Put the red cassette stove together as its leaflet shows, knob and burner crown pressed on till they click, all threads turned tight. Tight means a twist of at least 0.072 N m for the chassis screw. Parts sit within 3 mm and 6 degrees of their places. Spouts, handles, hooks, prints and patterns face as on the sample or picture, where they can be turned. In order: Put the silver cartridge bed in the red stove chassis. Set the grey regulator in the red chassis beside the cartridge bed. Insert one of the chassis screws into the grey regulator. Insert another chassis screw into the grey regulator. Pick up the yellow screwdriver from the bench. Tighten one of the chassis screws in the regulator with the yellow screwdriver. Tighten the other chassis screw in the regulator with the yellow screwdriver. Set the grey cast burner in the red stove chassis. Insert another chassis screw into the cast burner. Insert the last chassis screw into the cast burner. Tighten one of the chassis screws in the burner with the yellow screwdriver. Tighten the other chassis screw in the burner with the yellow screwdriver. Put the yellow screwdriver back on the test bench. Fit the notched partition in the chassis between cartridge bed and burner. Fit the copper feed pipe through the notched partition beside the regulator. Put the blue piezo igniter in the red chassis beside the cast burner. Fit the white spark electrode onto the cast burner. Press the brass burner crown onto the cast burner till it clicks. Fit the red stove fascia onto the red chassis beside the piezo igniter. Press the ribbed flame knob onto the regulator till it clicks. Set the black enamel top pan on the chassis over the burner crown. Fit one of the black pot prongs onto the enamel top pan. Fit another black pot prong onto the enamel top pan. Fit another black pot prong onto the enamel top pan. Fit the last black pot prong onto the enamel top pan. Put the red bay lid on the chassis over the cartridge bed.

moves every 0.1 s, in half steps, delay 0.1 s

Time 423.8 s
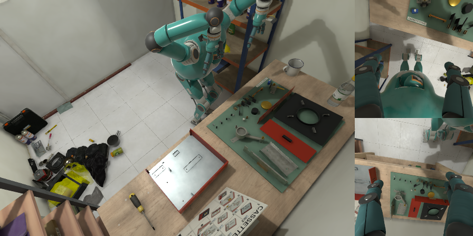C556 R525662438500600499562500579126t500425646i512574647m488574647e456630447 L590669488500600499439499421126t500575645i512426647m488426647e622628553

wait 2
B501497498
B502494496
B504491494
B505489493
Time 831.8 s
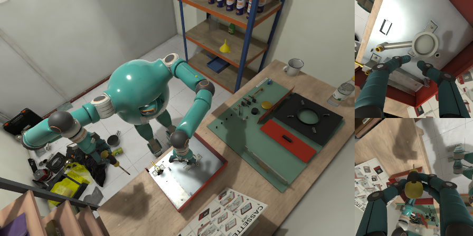C556 R408669321527596490452523585022t500479644i512517646m488520646e333652335 L483713330500600494595499469042t500515646i512485647m488426646e519666402

R579502516502414508500 L541472573483508506500
R578506514502412508500 L541474575484510507500
R578506514500412506500 L541478575484512507500
R581506516497412505500 L544476576484510507500
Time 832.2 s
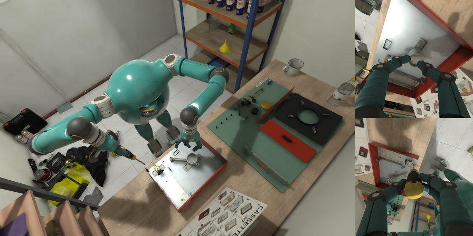C556 R426670324522597508409518537022t500479644i512517646m488520646e352649326 L492707345494598481593498463042t500515646i512485647m488426646e537666421

R581504518496414506500e604488477 L541476575485510507500
R581504518496414506500e608490484 L537478570487510506500
R580504518496412506500e606486495 L534480560488508508500
R580506518495412504500e599470512 L524488543492506507500
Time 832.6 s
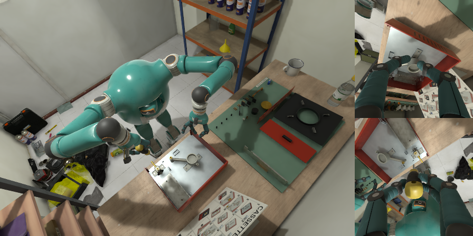C556 R443671328510598516405514472022t500479644i512517646m488520646e375646323 L501702361488595470590497457042t500515646i512485647m488426646e547667442

R580504518492412502500e592464525 L514494525495504504500
R579504516492412501500e590464532 L506496511498502501500
R579504516493412498500e587470535
R580504518493414498500e584478538
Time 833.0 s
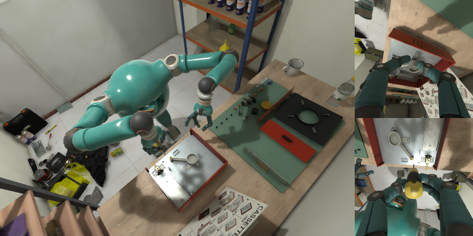C556 R461672332498599512442509419022t500479644i512517646m488520646e395639329 L504700366485593466589498454042t500515646i512485647m488426646e548667447

R578506519493414498500e584490538
R578504519492412496500e577490542
R578504519494412496500e574500541
R578502519496412493500e571508538
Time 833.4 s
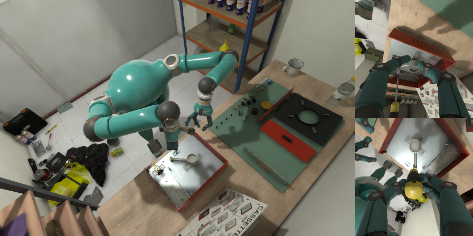C556 R478673335494600504504504400022t500479644i512517646m488520646e414637338 L504701366485593467589498454042t500515646i512485647m488426646e548667447

R575508518498412492500
R571510517498420492500
R559510514498432494500
R541512510499452496500
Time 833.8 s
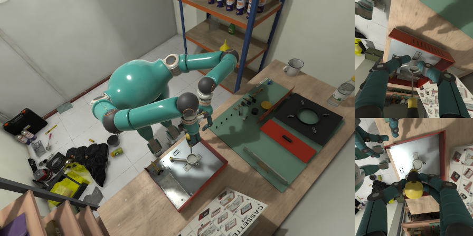C556 R493674339498600499557500418022t500479644i512517646m488520646e424640344 L504701366485593467589498454042t500515646i512485647m488426646e548667447

R523512505499472498500
R509506501499488498500
hold
hold
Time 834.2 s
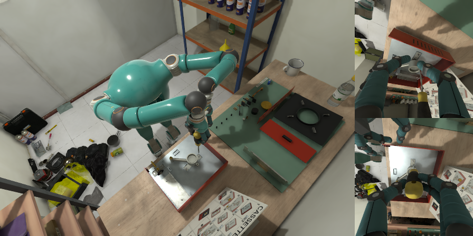C556 R499676340500600498575498434022t500479644i512517646m488520646e429642347 L504700366485593467589498454042t500515646i512485647m488426646e548667447

hold
hold
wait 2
R501508502
R501518504503500501500
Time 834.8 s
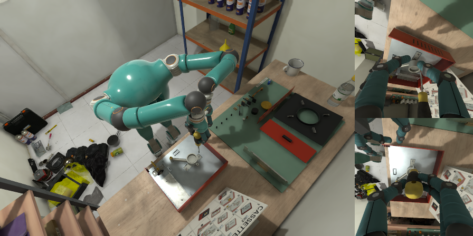C556 R499676340501600498575498434022t500479644i512517646m488520646e429643347 L504700366485593467589498454042t500515646i512485647m488426646e548667447

R499530504
R499538504503500501500
R501542502
R501540502
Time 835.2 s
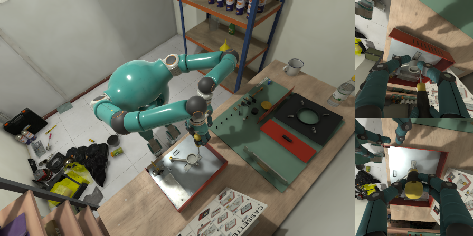C556 R499683341500600499575500434022t500479644i512517646m488520646e428645344 L504700366485593467589498454042t500515646i512485647m488426646e548667447

R500534500
R500524500
R500512500
hold
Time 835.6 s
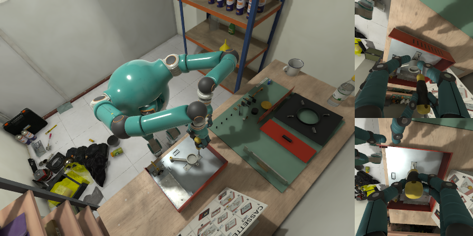C556 R499690341499600499575500434022t500479644i512517646m488520646e428648341 L504700366485593467589498454042t500515646i512485647m488426646e548667447

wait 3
R499500498
hold
R497504499499500498500
R498506501
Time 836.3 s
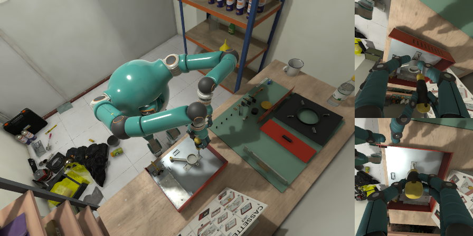C556 R499690341500600499575500434022t500479644i512517646m488520646e427648340 L504700366485593467589498454042t500515646i512485647m488426646e548667447

R500508500500506500500
R502508499500512500500
R500504500500524500500
R500502500500542500500
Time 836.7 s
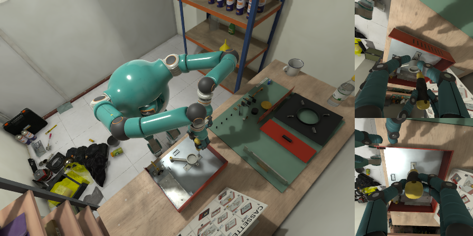C556 R499692341500600499571499429022t500479644i512517646m488520646e427649340 L504700366485593467589498454042t500515646i512485647m488426646e548667447

R500502500498572501500e500490506
R502502499498600501500
R502500499498612501500
R500500500499614498500e499482509
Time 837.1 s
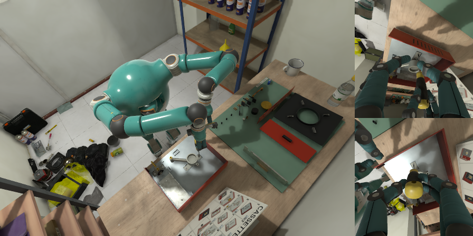C556 R499692341499600499507499400022t500479644i512517646m488520646e427647342 L504700366485593467589498454042t500515646i512485647m488426646e548667447

R499500498497614499500
R497500497498616501500
R500500500498616501500
R499500498497614499500
